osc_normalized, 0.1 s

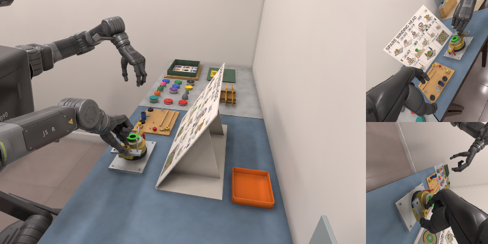R 464 -77 81, 49 7 -87, -11 99 1, 13, tips 15 27 124, 15 67 125, 7 44 74, -10 40 66, -21 39 60. L 434 274 162, 0 0 -100, -81 58 0, 61, tips 15 -9 124, 24 -85 126, 6 -85 125, -10 -40 66, -21 -40 59. Base. Camera 619 -703 533, 2 87 -50, 100 -1 3

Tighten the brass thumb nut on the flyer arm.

[0.003, 0.002, 0.000, -0.005, 0.000, 0.167, 0.71, 0.000, 0.000, 0.000, 0.001, 0.015, 0.001, 0.000, 0.000, 0.000, 0.000, 0.000, 0.000, 0.000, 0.000, 0.000, 0.000, 0.000, 0.000, 0.000, 0.000, 0.000, -0.27, 0.000, 0.000, 0.000, 0.000, 0.000, 0.000, 0.000, 0.000, 0.000, 0.000, 0.000, 0.000, 0.000, 0.000, 0.000, 0.000, 0.000, 0.000]
